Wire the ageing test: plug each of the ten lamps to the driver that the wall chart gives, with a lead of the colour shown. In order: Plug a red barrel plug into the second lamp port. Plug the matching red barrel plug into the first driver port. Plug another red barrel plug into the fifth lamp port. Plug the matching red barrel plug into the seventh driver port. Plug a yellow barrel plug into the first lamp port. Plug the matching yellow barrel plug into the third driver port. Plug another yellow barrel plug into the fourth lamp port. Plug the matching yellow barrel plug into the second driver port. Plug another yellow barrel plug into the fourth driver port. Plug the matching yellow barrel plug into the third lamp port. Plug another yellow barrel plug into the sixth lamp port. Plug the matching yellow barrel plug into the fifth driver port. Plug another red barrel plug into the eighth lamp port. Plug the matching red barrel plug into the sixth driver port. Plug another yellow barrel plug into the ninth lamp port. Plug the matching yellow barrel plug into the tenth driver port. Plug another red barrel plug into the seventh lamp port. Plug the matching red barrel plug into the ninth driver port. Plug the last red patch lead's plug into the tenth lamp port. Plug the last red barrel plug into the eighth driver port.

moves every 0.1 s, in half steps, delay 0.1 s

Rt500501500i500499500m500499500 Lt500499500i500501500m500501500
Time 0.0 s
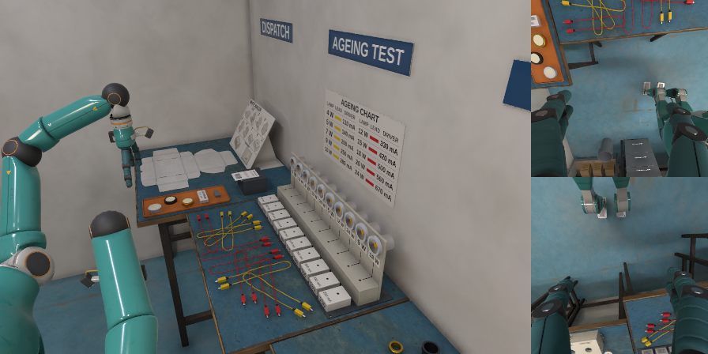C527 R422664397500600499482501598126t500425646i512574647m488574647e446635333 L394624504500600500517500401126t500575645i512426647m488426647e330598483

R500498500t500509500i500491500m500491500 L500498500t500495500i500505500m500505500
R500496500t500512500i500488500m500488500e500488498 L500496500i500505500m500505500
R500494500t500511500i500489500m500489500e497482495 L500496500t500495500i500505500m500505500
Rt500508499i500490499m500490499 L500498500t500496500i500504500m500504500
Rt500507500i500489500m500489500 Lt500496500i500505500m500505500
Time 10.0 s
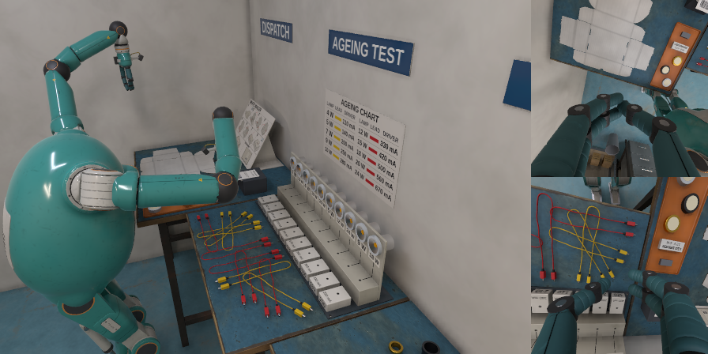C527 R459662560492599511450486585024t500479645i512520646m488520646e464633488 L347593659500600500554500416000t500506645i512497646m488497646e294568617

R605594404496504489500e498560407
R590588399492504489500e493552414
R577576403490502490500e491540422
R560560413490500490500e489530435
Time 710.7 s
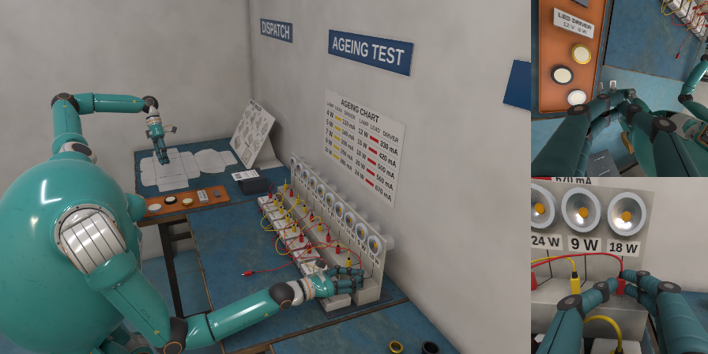C527 R560690456594501534534486407005t500490644i512512646m488513646e435697411 L394652587525586455541449424000t500505644i512497646m488497646e313592582

R500522498
R500522500
R500518500
R500514500
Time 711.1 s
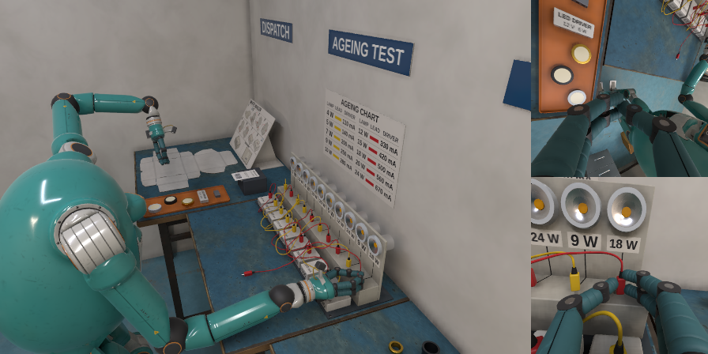C527 R559692455594500534534486407005t500490644i512512646m488513646e435697411 L394652587525586455541449425000t500505644i512497646m488497646e313592582

R500508500
R500500500
hold
R500500500
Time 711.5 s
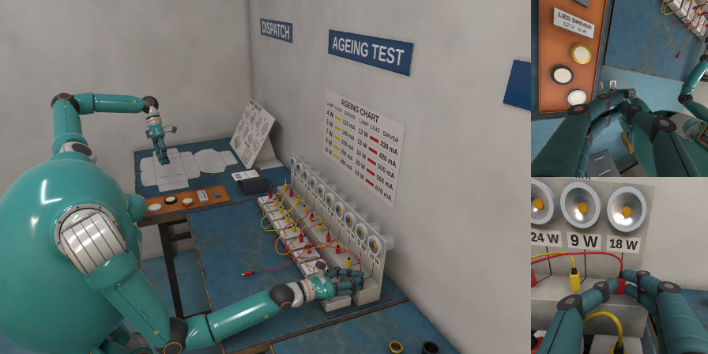C527 R560691455594502534534486407005t500490644i512512646m488513646e435697411 L394652587525586455541449425000t500505644i512497646m488497646e313592582

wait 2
Rt500508496i500493497m500492497
Rt500497499i500503499m500502499
Rt500483501i500515500m500513500
Rt500479501m500515500
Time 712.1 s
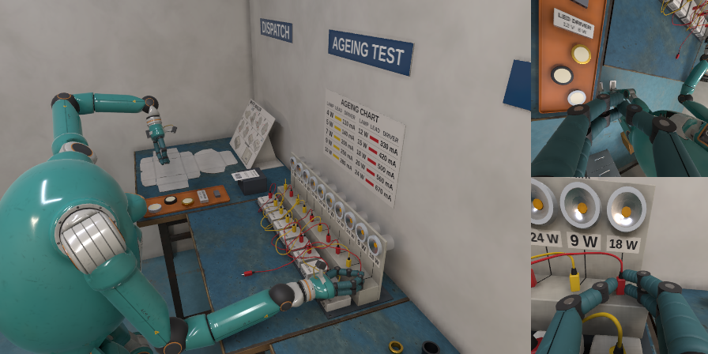C527 R560691455594502534534486407009t500488644i512513646m488514646e435697411 L394652587525586455541449424000t500505644i512497646m488497646e313592582

Rt500482502i500516501m500516501
Rm500509501
Rt500497500i500505500m500504500
Ri500502500
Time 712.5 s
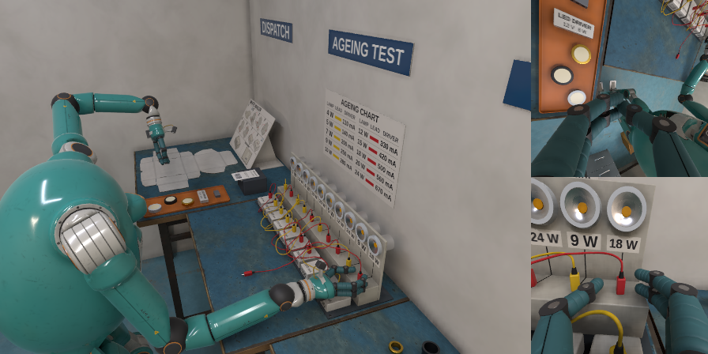C527 R560691455594502534534486407044t500468646i512530646m488530647e435697411 L394652587525586455541449424000t500505644i512497646m488497646e313592582

hold
R498500498
R493498497
R489494496
R487492496
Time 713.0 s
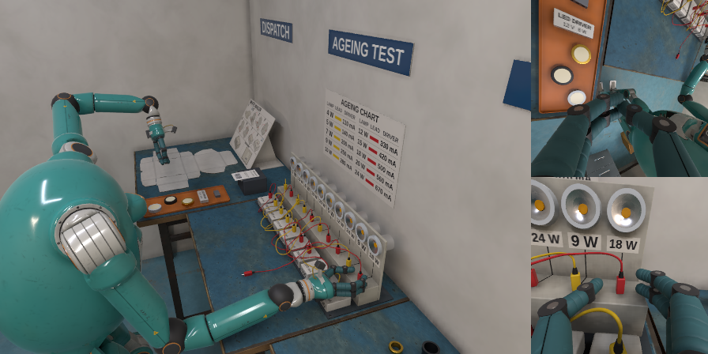C527 R559691455594502534534486407045t500468645i512530646m488530647e434697411 L394652587525586455541449424000t500505644i512497646m488497646e313592582

R489492496500500502500
R487490494499500504500
R478486492498500509500
R472484491496500513500
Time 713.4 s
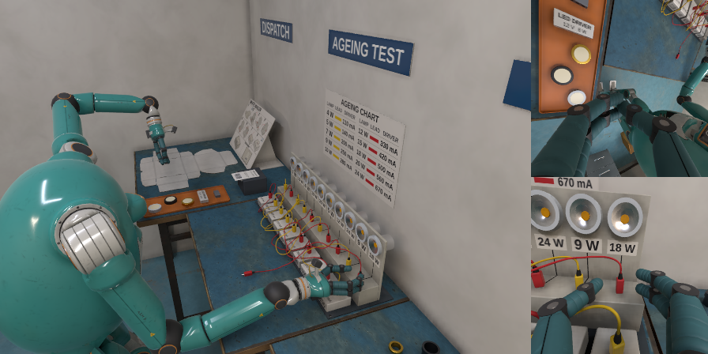C527 R556689454594504534534486407045t500468645i512530646m488530647e432698410 L394652587525586455541449424000t500505644i512497646m488497646e313592582

R467482490495500515500e487504486
R465480487492498520500e491502484
R458478484489498527500e496502491
R452478485488500533500e505498495
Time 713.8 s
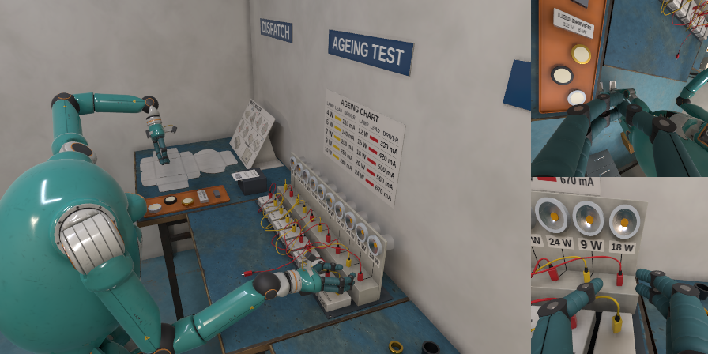C527 R548685451592519534537487408045t500468645i512530646m488530647e428699408 L394652587525586455541449424000t500505644i512497646m488497646e313592582

R450478483487500537500
R450476483487500539500
R452480483487500539500
R460482485488500531500
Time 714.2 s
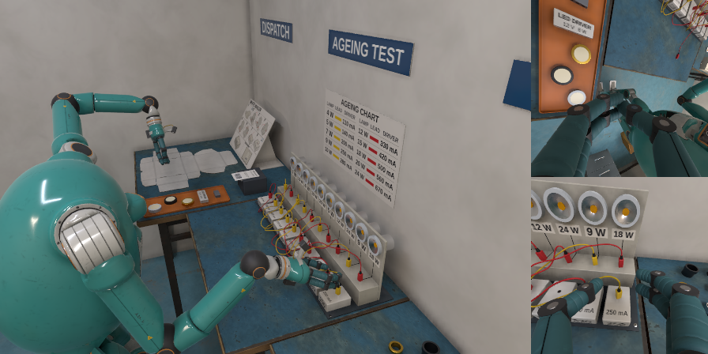C527 R539681448585542532540488409045t500468645i512530646m488530647e431698407 L394652587525586455541449424000t500505644i512497646m488497646e313592582

R474488491492500522500
R487494494494500513500
hold
R498498500
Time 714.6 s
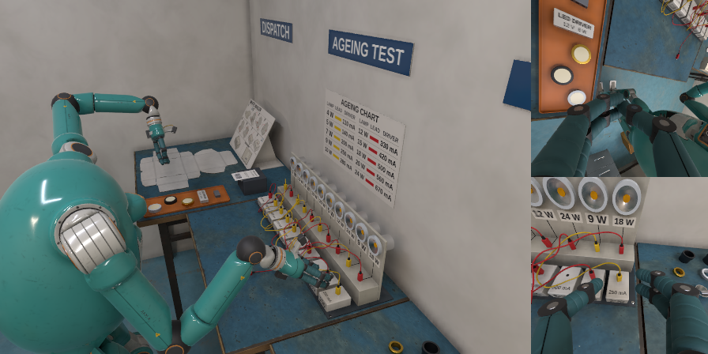C527 R532679445576558528542489410045t500468645i512530646m488530647e437696408 L394652587525586455541449424000t500505644i512497646m488497646e313592582

hold
hold
R498496502501498504500t500508500i500492500m500492500
R493490505499494506500t500502500i500499500m500498500
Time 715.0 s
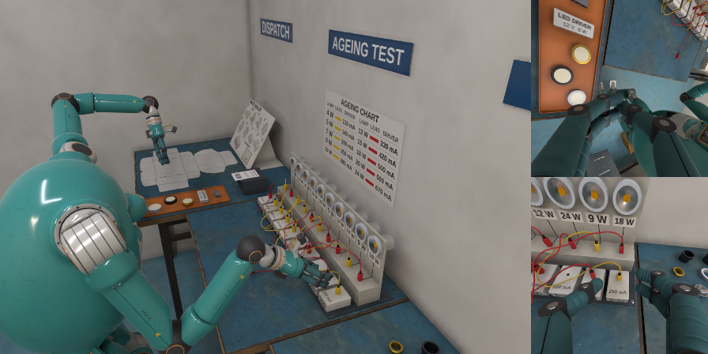C527 R532679445576559528542489410045t500468645i512530646m488530647e438695408 L394652587525586455541449424000t500505644i512497646m488497646e313592582

R479484516494490513500t500506499i500495499m500495499
R461480528490484522500t500505500i500495500m500495500
R443480544485478529500t500504500i500496500
R433484552484478534500t500504501i500496501e555468530
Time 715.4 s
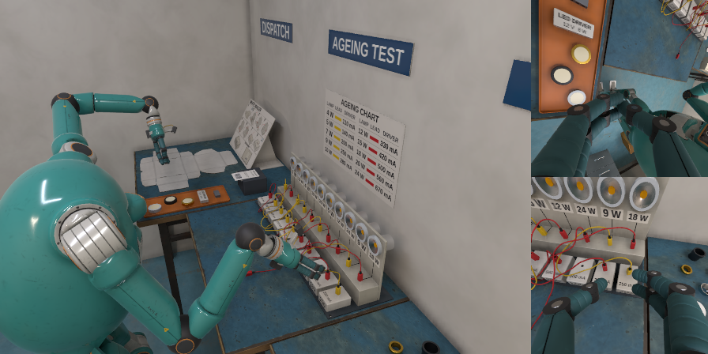C527 R527676449568567531549490414034t500474645i512525646m488525646e443693409 L394652587525586455541449424000t500505644i512497646m488497646e313592582

R438488549486484531500t500501500i500499500m500499500e556464503
R451494540489490525500t500507498i500495499m500495499e570450441
R458502533488492521500t500501500i500498500m500498500e576436411
R456508533488494523500t500504499i500497499m500497499e575426424
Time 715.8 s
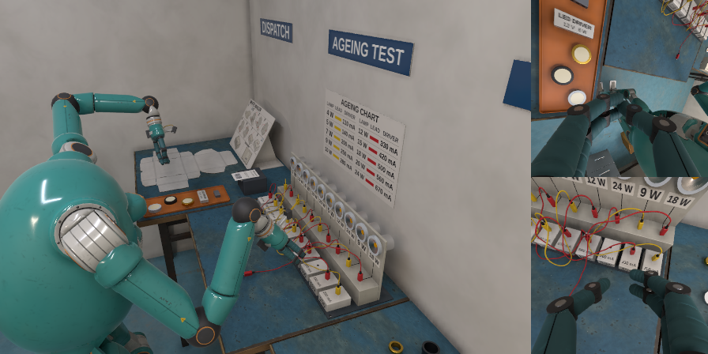C527 R512673459547583529562493422023t500480644i512521646m488520646e456685407 L394652587525586455541449425000t500505644i512497646m488497646e313592582

R440510549485498529500t500498501i500500501m500501500e580406453
R423518562481504538500e581394488
R417530563478514543500m500501501e568406523
R420540559480522543500e549432549
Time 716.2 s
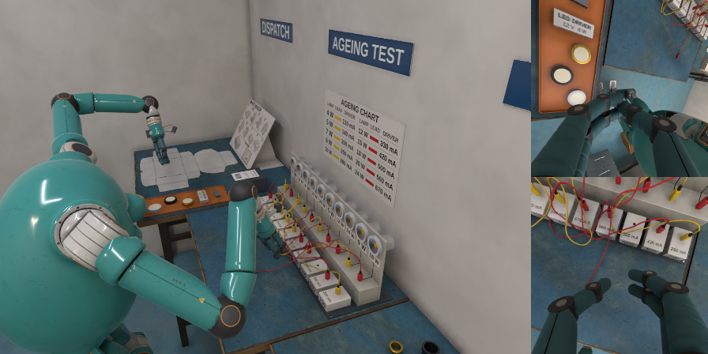C527 R498677469527595517562496422024t500479645i512520647m488520646e473666397 L394652587525586455541449424000t500505644i512497646m488497646e313592582

R431550552482526540500e527464556
R444554546485526538500e516478548
R460552534489520529500e508484529
R474546522493514518500e505492513
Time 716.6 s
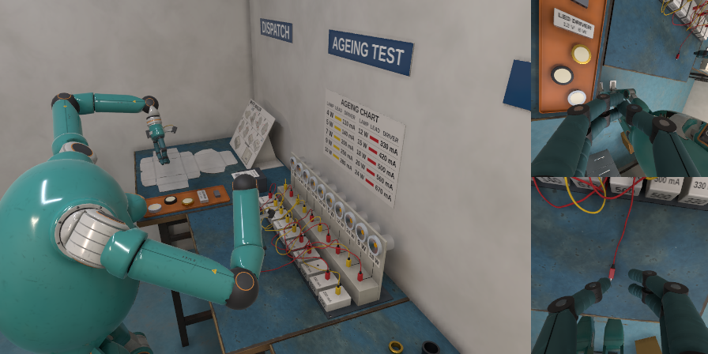C527 R484687479502600500547499412024t500479645i512520647m488520647e480655408 L394652587525586455541449424000t500505644i512497646m488497646e313592582

R488532511498508509500e502494502
R496520503501504504500e503494495
Re503494495
hold
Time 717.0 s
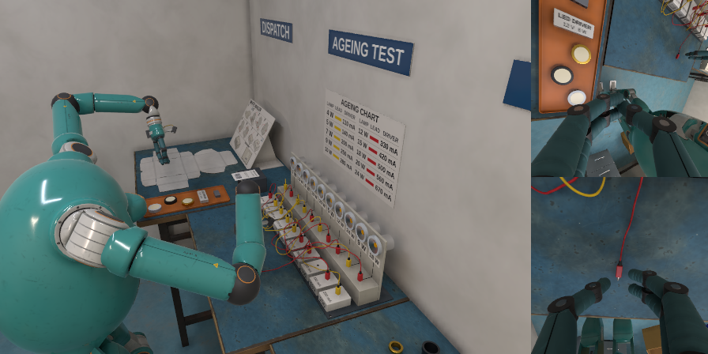C527 R481694481496600498542500409024t500479645i512520647m488520647e481654410 L394652587525586455541449424000t500505644i512497646m488497646e313592582

R500500500500500500500
hold
hold
R498510500
R498524500e501498494
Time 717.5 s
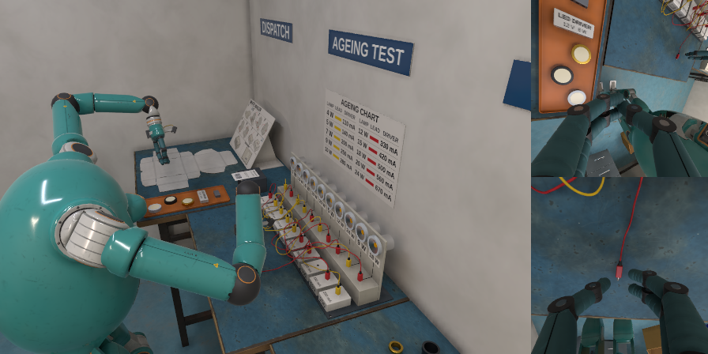C527 R481694481496600498542500409024t500479645i512520647m488520647e481653410 L394652587525586455541449424000t500505644i512497646m488497646e313592582

R496538499e502494491
R498546498e498502492
R500544500500500500500
R500536500
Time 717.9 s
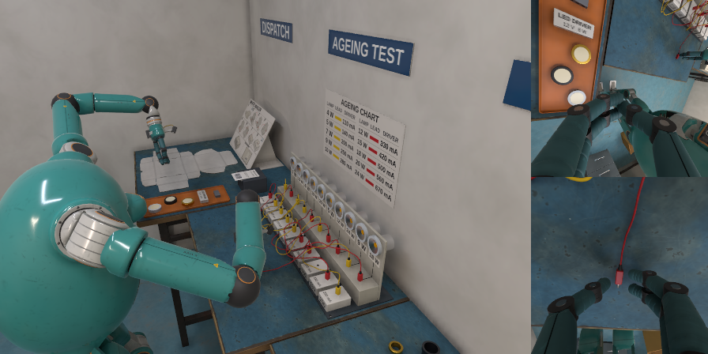C527 R480702481496600498542500409024t500479645i512520647m488520647e481654408 L394652587525586455541449424000t500505644i512497646m488497646e313592582

R498526500
R500518500
R500514500
R500510500
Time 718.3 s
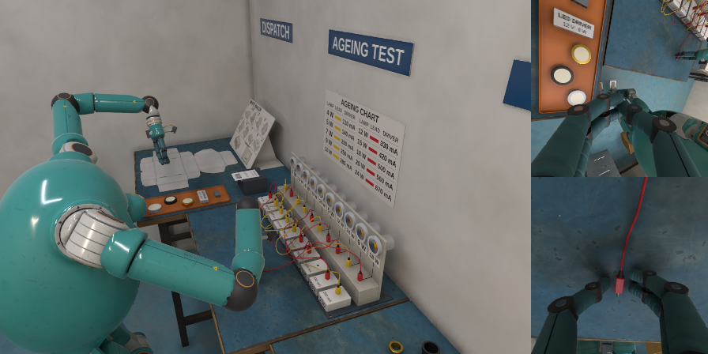C527 R480707481496600498542500409024t500479645i512520647m488520647e480656408 L394652587525586455541449424000t500505644i512497646m488497646e313592582

R500510500
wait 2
R500506500t500503500i500498501m500496500
R500502502t500510500i500490500m500495500
R500504502m500495500
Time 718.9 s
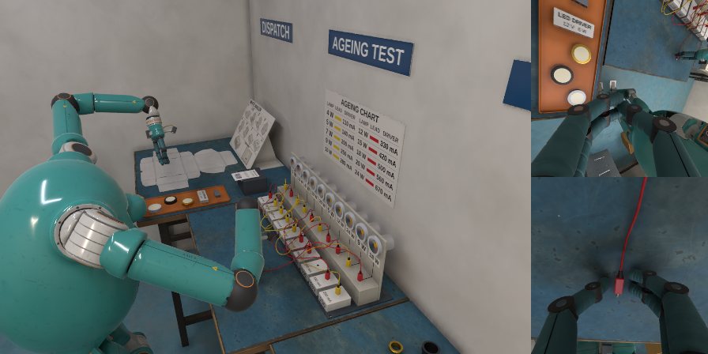C527 R480707481497600498542499409023t500479645i512520646m488519647e480656408 L394652587525586455541449424000t500505644i512497646m488497646e313592582

R500506502t500505500i500495500m500495500
Rt500503500i500496500m500495500
Rt500502499i500499500m500498499
Rt500507497i500495498m500496498
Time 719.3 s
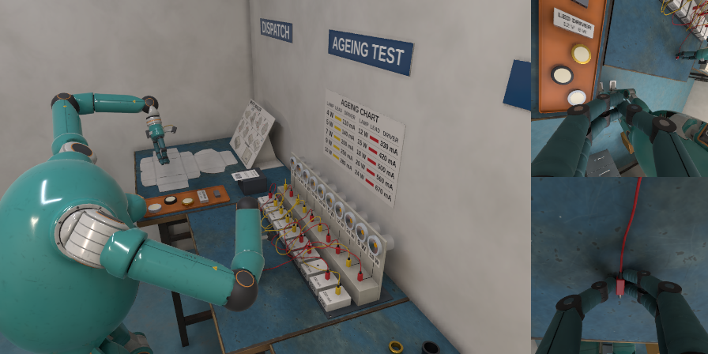C527 R481707481496600498542500409009t500487646i512513646m488513647e480656408 L394652587525586455541449424000t500505644i512497646m488497646e313592582

Rt500511495i500492497m500494497
R500502500i500492497m500493497
R500496500t500510496m500493497
R500488500m500492497
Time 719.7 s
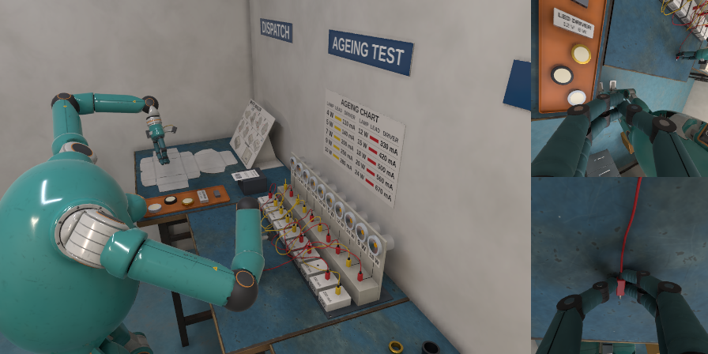C527 R481708481496600498542500409006t500489644i512511646m488513646e480656408 L394652587525586455541449424000t500505644i512497646m488497646e313592582

R500482500
R499482496500498500500
R500486492500492500500
R504482487500480500500
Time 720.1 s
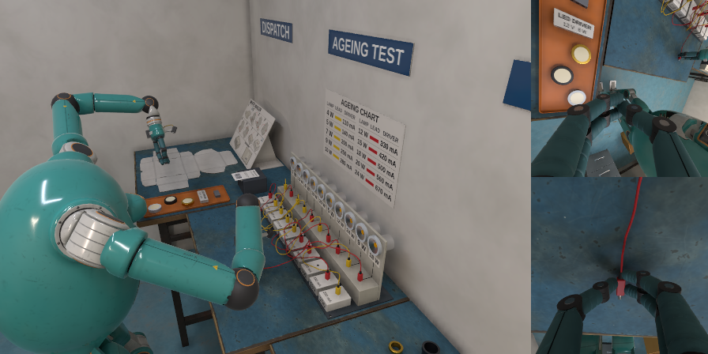C527 R480705481496600498542500409006t500490644i512512646m488513646e480655408 L394652587525586455541449424000t500505644i512497646m488497646e313592582

R507476482500466502500
R509470482500448502500
R509470482502434502500
R511472484502426502500
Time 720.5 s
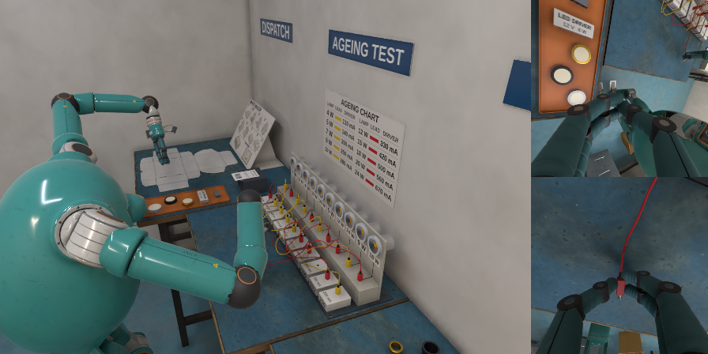C527 R482699477496600498568501427006t500490644i512512646m488513646e482651405 L394652587525586455541449424000t500505644i512497646m488497646e313592582

R513472485502424500500
R516474487503424495500e508464480
R516476487507424493500e507466474
R518474488507426486500
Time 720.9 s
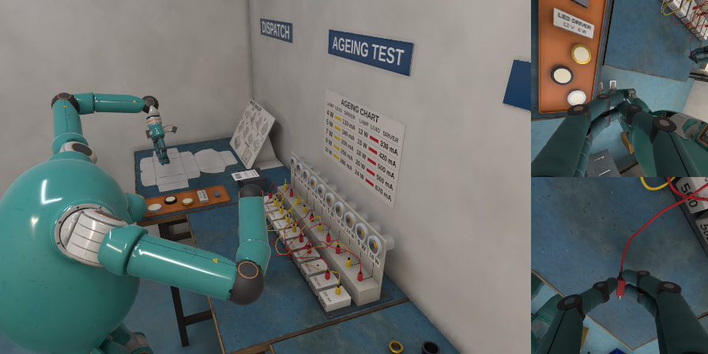C527 R485693474499600499597501475006t500490644i512512646m488513646e484645401 L394652587525586455541449424000t500505644i512497646m488497646e313592582

R520478490508430480500
R527474493513438471500
R533472491516450466500
R543472491523472461500
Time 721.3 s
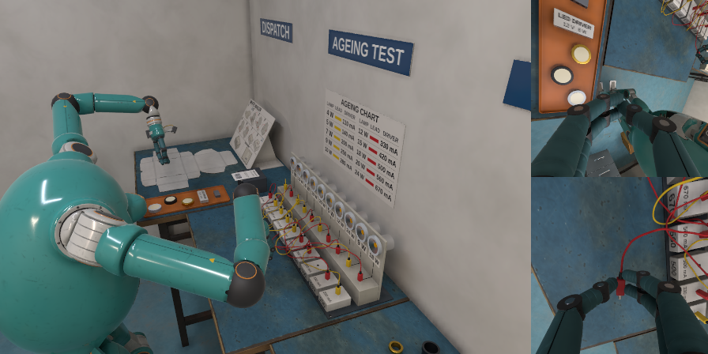C527 R490688472511599507597488519006t500490644i512512646m488513646e484639394 L394652587525586455541449425000t500505644i512497646m488497646e313592582

R552472496533498459500
R555476499544522463500
R558478503551536469500
R560486504556542475500
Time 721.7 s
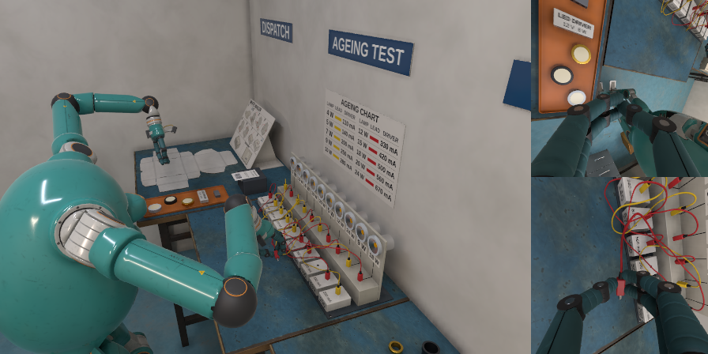C527 R501682472538588529588456517006t500490644i512512646m488513646e481637380 L394652587525586455541449425000t500505644i512497646m488497646e313592582

R561492508561540478500
R559500511566536481500
R562506512568534484500
R562514514571530486500e440604494
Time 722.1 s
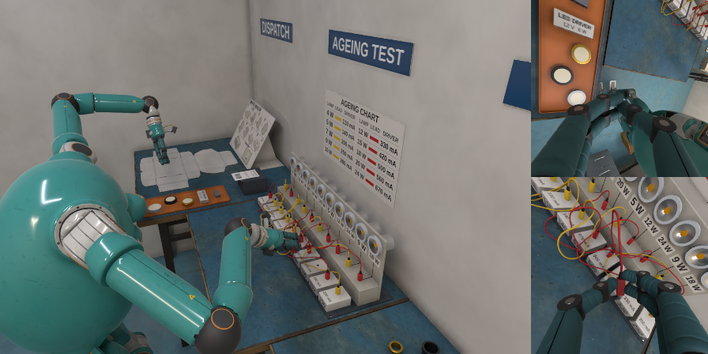C527 R516680475565558550576446464006t500490644i512512646m488513646e473648372 L394652587525586455541449425000t500505644i512497646m488497646e313592582

R560522515573526486500e426620509
R553532512571520486500
R547542509565514489500
R536544507551510492500
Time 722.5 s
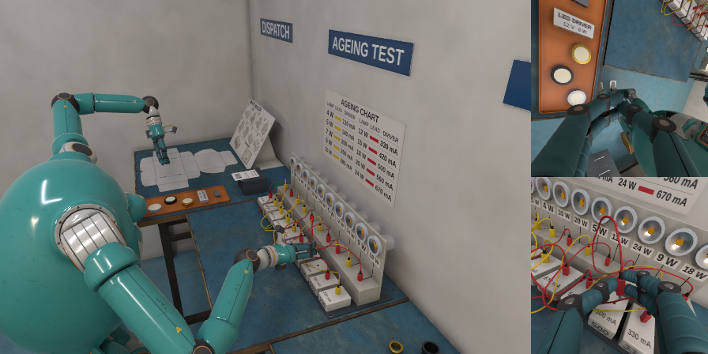C527 R528684478578523559563469429006t500490644i512512646m488513646e458672373 L394652587525586455541449424000t500505644i512497646m488497646e313592582

R525544505535506493500
R513534504520504496500
R507520503
R502508502
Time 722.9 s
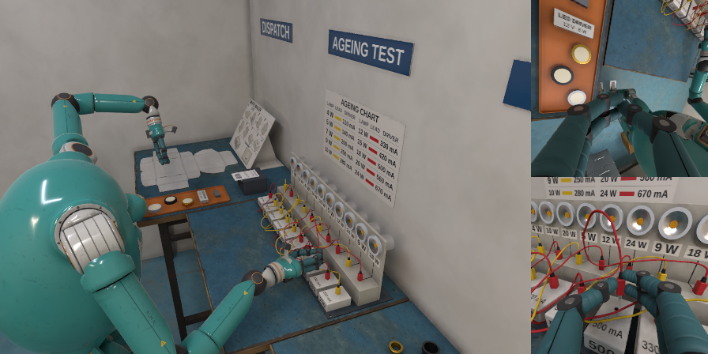C527 R533691480580506559560483421006t500490644i512512646m488513646e442689384 L394652587525586455541449424000t500505644i512497646m488497646e313592582

hold
R500502500
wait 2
R500504500502500502500
R498510500507500503500
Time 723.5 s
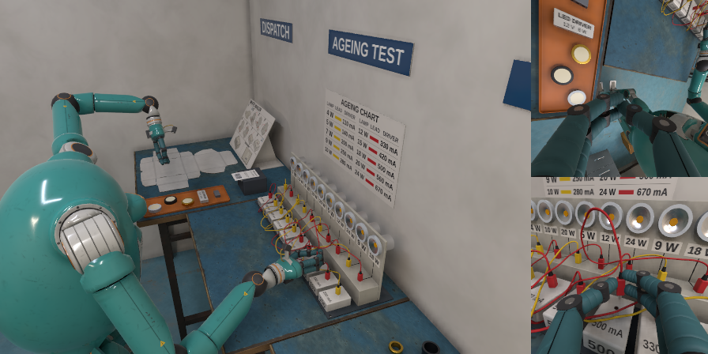C527 R533691480580506559559483421006t500490644i512512646m488513646e441690386 L394652587525586455541449424000t500505644i512497646m488497646e313592582

R498516500509500502500
R500520500507500503500
R500520500505500503500
R500518500
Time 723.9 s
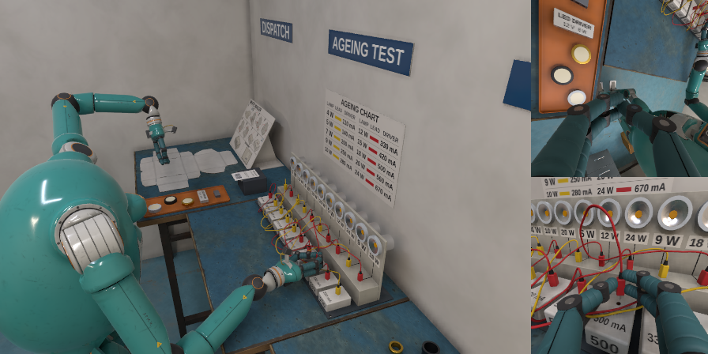C527 R533694480580505560560488421006t500490644i512512646m488513646e438693388 L394652587525586455541449424000t500505644i512497646m488497646e313592582

R500512500
R500506500
R500506498
hold
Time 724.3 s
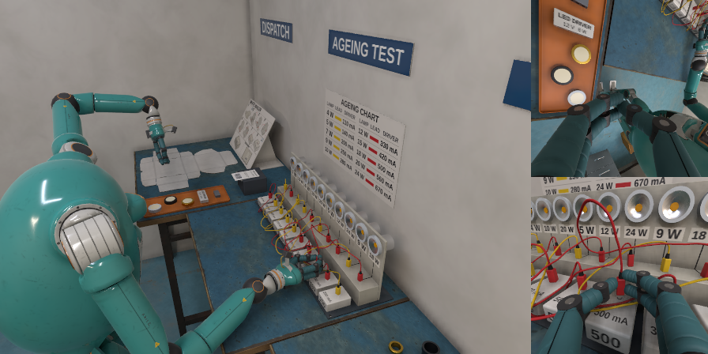C527 R533697480580505560560490421006t500490644i512512646m488513646e436694390 L394652587525586455541449424000t500505644i512497646m488497646e313592582

hold
hold
R498504500500500500500t500511495i500491497m500491497
R498504498
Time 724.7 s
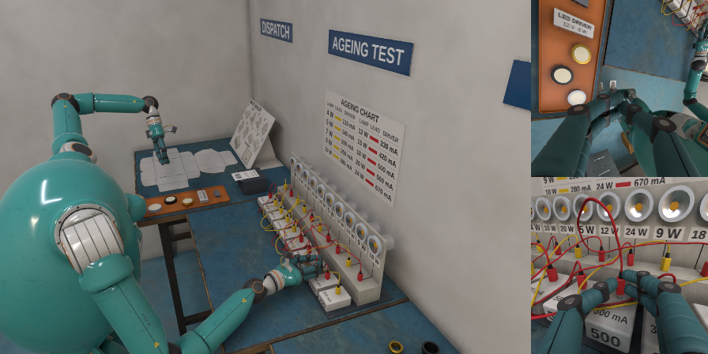C527 R533697480580505560560490421006t500490644i512512646m488513646e436694390 L394652587525586455541449424000t500505644i512497646m488497646e313592582

R498508498t500512495m500490496
R498512498
R498518498
R500522498
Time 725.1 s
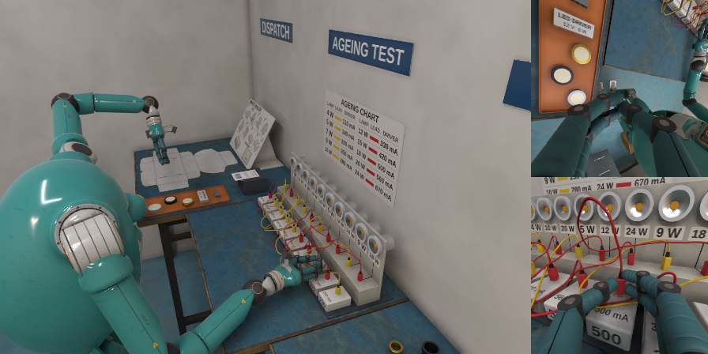C527 R532697480580504560560490421005t500490644i512511646m488513646e434695391 L394652587525586455541449424000t500505644i512497646m488497646e313592582

R500524498
R500522498
R500518498
hold
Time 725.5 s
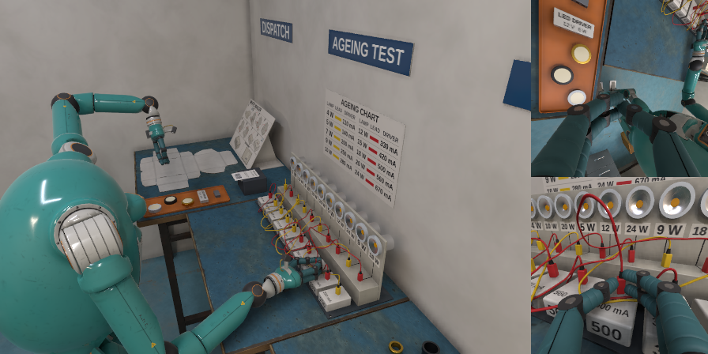C527 R532699480580503560560489421005t500490645i512512646m488513646e433696392 L394652587525586455541449424000t500505644i512497646m488497646e313592582

R500510498
R500504498e511492484
R500502498e511492485
hold
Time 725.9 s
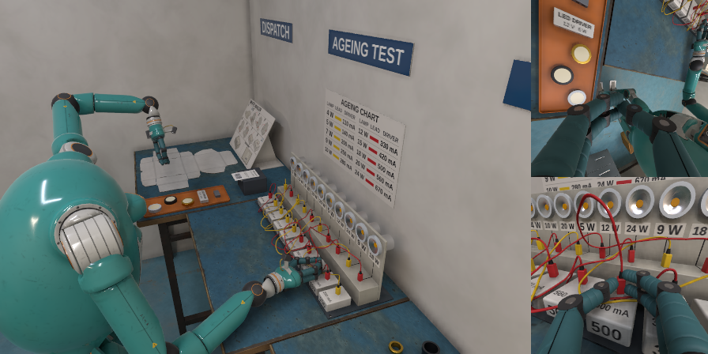C527 R532699480580504560560489421005t500490645i512512646m488513646e434695391 L394652587525586455541449425000t500505644i512497646m488497646e313592582

hold
Rt500510495m500491496
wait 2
Rt500508496i500493497m500493497
Rt500497499i500502499m500502499
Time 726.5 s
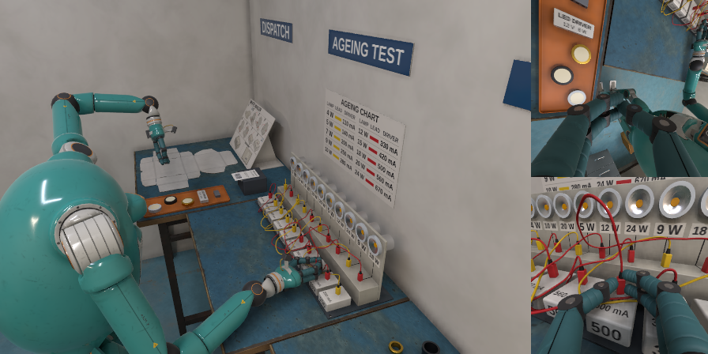C527 R532699480580504560560489421006t500490645i512512646m488513646e434695390 L394652587525586455541449424000t500505644i512497646m488497646e313592582

Rt500485501i500513501m500511500
Rt500483501i500515501m500514500
Rt500484501i500516501m500515501
Rt500492500i500508500m500512500
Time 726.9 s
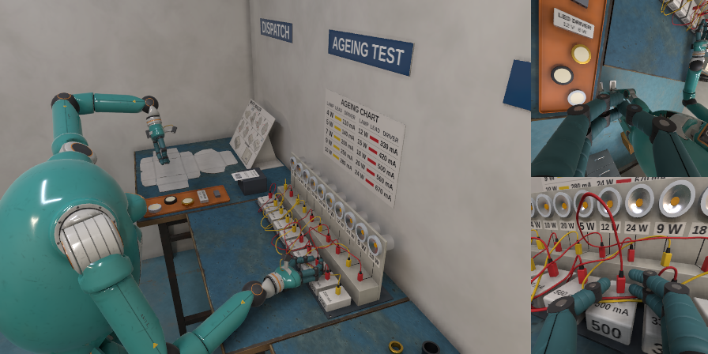C527 R532699480580505560560489421030t500476645i512523647m488522646e434695390 L394652587525586455541449424000t500505644i512497646m488497646e313592582

Ri500503500m500509500
hold
hold
hold
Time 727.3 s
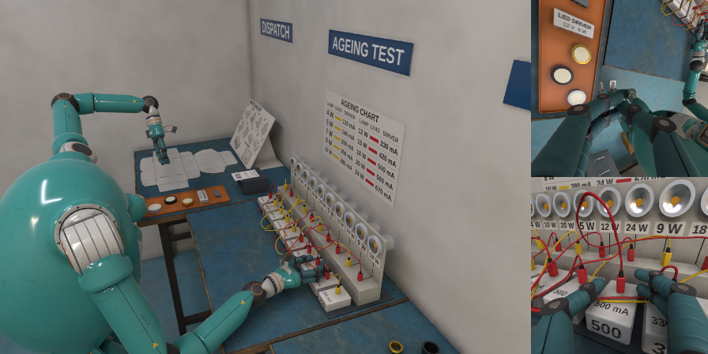C527 R532699480580505560560490421042t500471645i512528647m488532646e434695390 L394652587525586455541449424000t500505644i512497646m488497646e313592582

R495498497t500502499i500498499m500499500
R491496494t500506499i500495499m500496500
R476488484498498502500t500509498i500493498m500493499
R458478472497498505500i500494499
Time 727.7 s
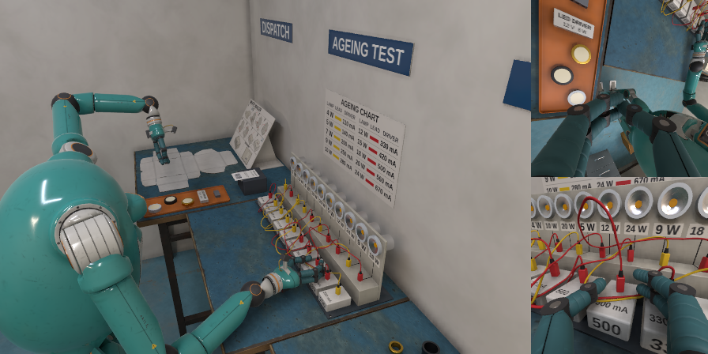C527 R531698479580505560560490421037t500474645i512526646m488530646e434695389 L394652587525586455541449424000t500505644i512497646m488497646e313592582

R437462460490500512500t500495501i500504501m500499500
R420448459483500526500m500501501
R413442464476500535500e564410404
R417442474473498538500e577408436
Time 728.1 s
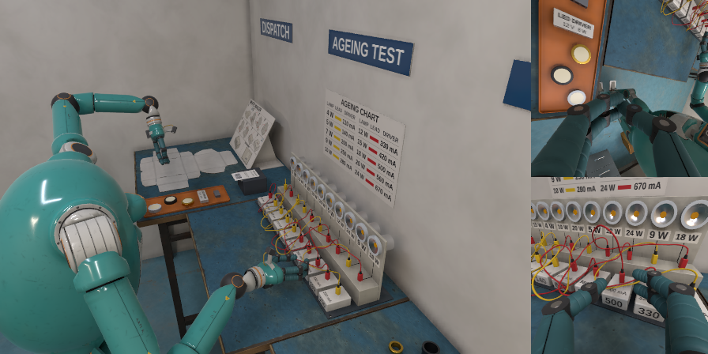C527 R516689470578521558561491421038t500473645i512527646m488528646e437686371 L394652587525586455541449424000t500505644i512497646m488497646e313592582

R427442484471498538500e582418473
R437446492471498538500e587430507
R449448498471500538500e590438533
R460454502469500541500
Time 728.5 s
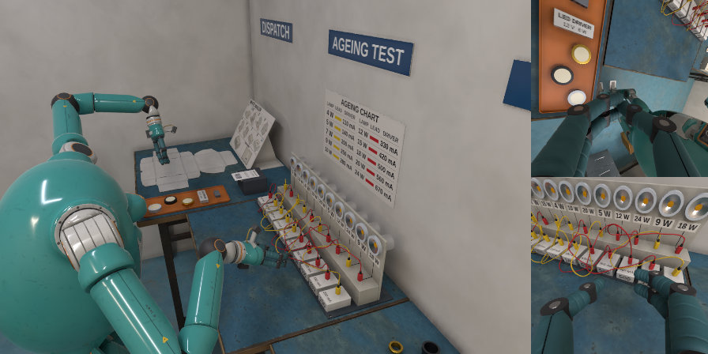C527 R503679466570549552564492423040t500471645i512528647m488528647e453669364 L394652587525586455541449424000t500505644i512497646m488497646e313592582

R472458504471500538500
R481470506474500536500
R489478506479500529500
R497486505487500517500
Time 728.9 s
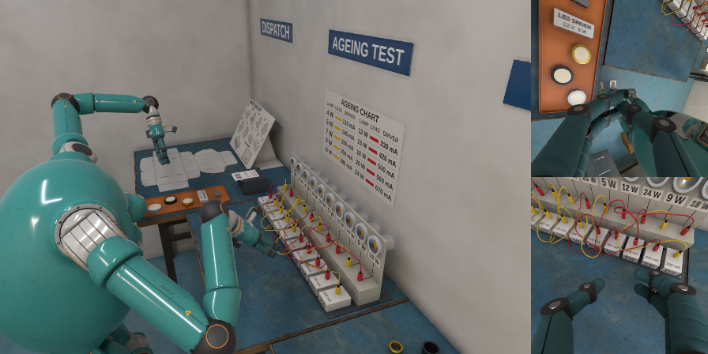C527 R495671466550578538566494425040t500471645i512528647m488528647e469659375 L394652587525586455541449424000t500505644i512497646m488497646e313592582

R500494502493500507500
hold
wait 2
Lt500501500i500499500m500499500
Lt500510501i500489501m500489501
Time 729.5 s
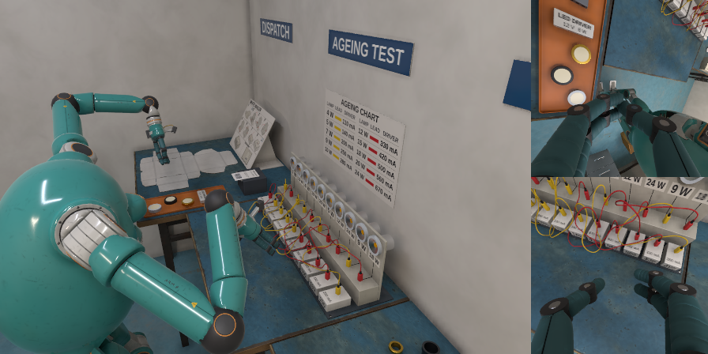C527 R495670466546582534566494425040t500471645i512528647m488528647e473657380 L394652587525586455541449424000t500505644i512497646m488497646e313592582

Lt500515501i500481501m500479501
Lt500520501i500477501m500482500
Lt500516500i500483500m500483500
hold
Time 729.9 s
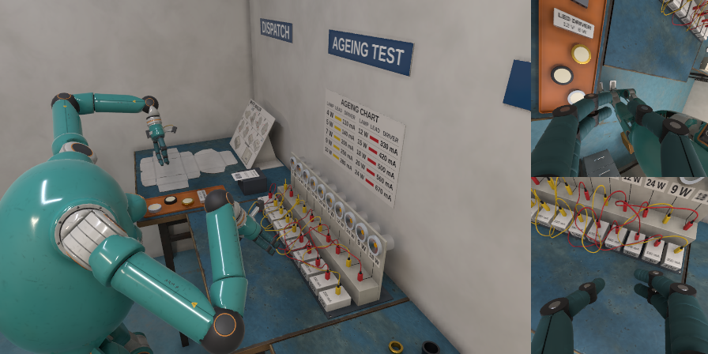C527 R495670466546582534566494425040t500471645i512528647m488528647e473657380 L394652587525586455541449424020t500519646i512482647m488482647e313592582

hold
hold
hold
hold
